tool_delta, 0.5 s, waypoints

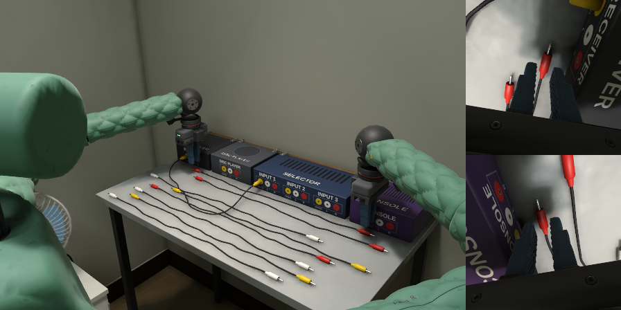R 315 602 940, 0 100 0, -67 -1 -74, 17. L -163 602 1366, 0 100 0, 66 0 75, 17. Base. Camera 1431, -2 40 92, 100 5 0

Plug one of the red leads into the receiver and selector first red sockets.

R494498536501500502500 L495503536500500498500 B500500500
